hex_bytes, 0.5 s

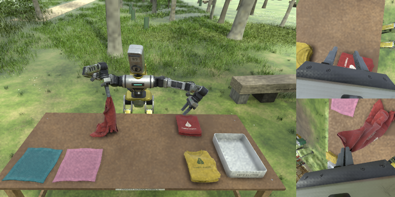R -266 698 1104, 23 84 -49, -45 53 72, 2. L 288 834 1112, -57 82 -9, -4 8 100, 51. Base. Camera 1803, 1 54 84, 100 -2 0

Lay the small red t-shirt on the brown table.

6737D3A0176678B81BFF3800800800800800800894800800800
